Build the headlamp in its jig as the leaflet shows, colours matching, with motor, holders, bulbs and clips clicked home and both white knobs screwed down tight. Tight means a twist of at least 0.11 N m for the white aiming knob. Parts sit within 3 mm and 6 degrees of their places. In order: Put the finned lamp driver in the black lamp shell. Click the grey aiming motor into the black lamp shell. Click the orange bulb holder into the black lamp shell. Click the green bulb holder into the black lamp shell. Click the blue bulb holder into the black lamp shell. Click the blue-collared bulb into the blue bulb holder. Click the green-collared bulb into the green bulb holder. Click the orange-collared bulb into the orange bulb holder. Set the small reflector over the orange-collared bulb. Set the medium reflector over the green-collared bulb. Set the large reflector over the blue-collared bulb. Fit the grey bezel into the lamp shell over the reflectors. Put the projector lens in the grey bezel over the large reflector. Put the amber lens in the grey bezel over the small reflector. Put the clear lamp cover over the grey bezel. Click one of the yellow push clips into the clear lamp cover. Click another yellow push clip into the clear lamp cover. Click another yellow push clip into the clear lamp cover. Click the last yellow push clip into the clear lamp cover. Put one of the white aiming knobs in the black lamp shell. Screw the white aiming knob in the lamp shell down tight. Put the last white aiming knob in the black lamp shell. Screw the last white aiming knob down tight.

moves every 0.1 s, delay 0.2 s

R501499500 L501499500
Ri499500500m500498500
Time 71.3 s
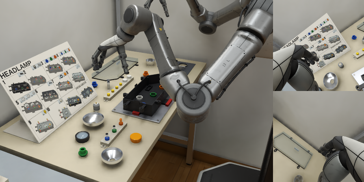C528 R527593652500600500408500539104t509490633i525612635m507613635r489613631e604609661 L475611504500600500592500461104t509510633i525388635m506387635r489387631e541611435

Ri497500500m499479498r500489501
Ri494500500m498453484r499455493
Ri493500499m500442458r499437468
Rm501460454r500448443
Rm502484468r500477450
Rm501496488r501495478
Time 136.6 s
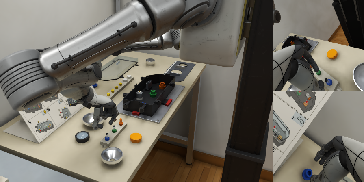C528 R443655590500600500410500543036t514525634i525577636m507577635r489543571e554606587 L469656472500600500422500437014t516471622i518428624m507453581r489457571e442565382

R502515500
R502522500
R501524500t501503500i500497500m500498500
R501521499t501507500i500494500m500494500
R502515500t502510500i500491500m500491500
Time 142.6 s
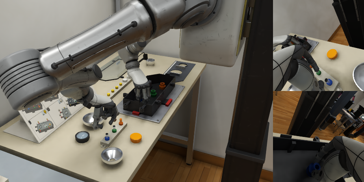C528 R505663534500600500544500410013t516536634i526567636m507565635r489547560e550579608 L469656472500600500422500437014t516471622i518428624m507453581r489457571e442564382

R501503500t500520493i498486495m500494497
R501507500t500520493
R501510499t500523492i497485495m499493497
R501511499t500524491i497485494m499492497
R501511500t503526490i497487495m499491495
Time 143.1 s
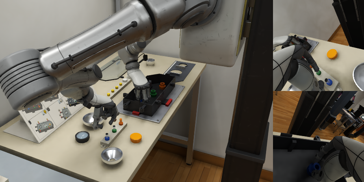C528 R504665534500600500544500410013t516536634i526566636m507564635r489547560e550580608 L469655472500600500422500437014t516471622i518428624m507453581r489457571e442564382

Rt503526490m500492496
Rt503528489i497486495
R501509500t503530488i497484495m499490496
R501505500t504531487m499489495
R501501500t504532487
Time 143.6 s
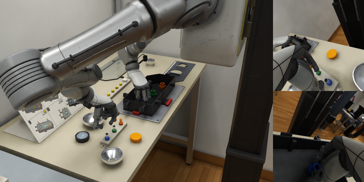C528 R504665534501600500544500410013t516536634i527566635m507562634r489547560e550580607 L469656472500600500422500437014t516471622i518428624m507453581r489457571e442565382

Rt503531487m500491495
R502501499t503529488
Rt503527490i496485495m500492496
Rt503525490
Rt502521493i497488496m500495498
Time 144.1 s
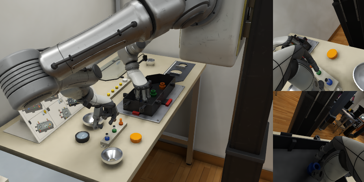C528 R504665534501600500543500410012t516536634i527566636m506562634r489547560e550580608 L469656472500600500422500437014t516471622i518428624m507453581r489457571e442564382

Rt501516495i498491497m501497499
R501500499t501512497i498493498m501499500
R501498499t501509497i498494498m500500499
R501497499t501508498i499495499m500501500
R501495499t501506498i499496499r500499502
R501493499t501505499i499497499r500499503
R501494499t501504499r500498504
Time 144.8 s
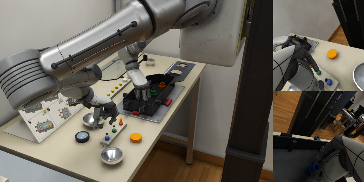C528 R504664534500600500544500410015t516535635i526567636m506564635r489547561e550579608 L469656472500600500422500437014t516471622i518428624m507453581r489457571e442564382

Ri499497499m501500500r500499503
Rt501504499i500498499r500499503
Rr500499503
Rt501503500i500498500r500499502 L501501500
R501500500t500501500i500499500r500500499 L501507500
Rt500499500i499500500r500501498 L502514499
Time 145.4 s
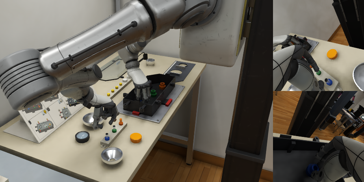C528 R504663534500600500544500410016t516534635i526567636m507565635r489544566e550579608 L469656472500600500422500437014t516471622i518428624m507453581r489457571e442564382

R501501500i499501500m500501500 L502521499
Rt500499500 L501524500t500498500i500502500
Rt500499500i500501500m500502500 L501521500t501495500i501505500
R501498500t500497500i500503500m500504500 L501515500t501495500i501505500
R501490499t499494499i500506499m500507500r500499502 L502508500t501495500i501505500
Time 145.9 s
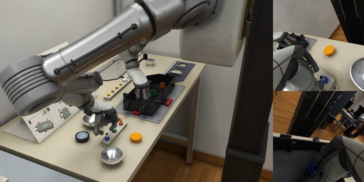C528 R504663534500600500544500410018t516533635i526568636m507565635r489545565e550579608 L469664472501600500422500437013t516470622i518428624m507453581r489457571e444569384

R501482499r500499504 Lt501495500i500505500
R501479500t500497500i500503500r500499505 Lt501495500i500505500
R501481500m499502500 Lt501495500i500505500
R501488500r500500502 Lt501495500i501506500
Rr500500501 Lt500499499i500502499
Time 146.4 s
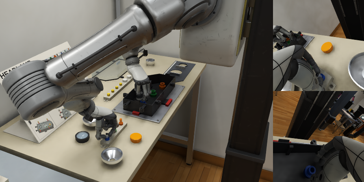C528 R504657534500600500544500410031t515527634i526574636m507573635r489544569e550575610 L469668472501600500422500437000t518462623i519437624m507453581r489457571e444572384

R501499500 Lt500496498i501504497m500500498r500500498
Lt501495498i501505497m500500496r500500497
Lr500500497
Lm500500496r500500497
R501499500t500499500i500501500m500501501 L501498499m500500497r500500497
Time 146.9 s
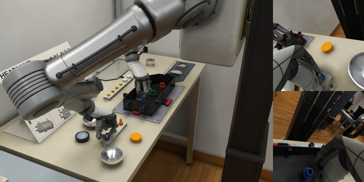C528 R505655534500600500544500410031t515527635i526574636m506574635r489544571e550574611 L469668472500600500422500437000t518460622i519438624m507453578r489456569e444572384

R502495506500503500500t499496500i500504500m500505501 L501492499m500500497r500500497
R502490515500507500500t499493499i500508499m500508500e511486510 L501485500m500500497r500500497
R502484526500512500500t498490500i500510500m500510500 L502479503
R502480535500517500500t498489500i500511500m500510500 L505475506m500500497r500499498
R500479543500520500500t498489500i500511500m500511500 L510471515
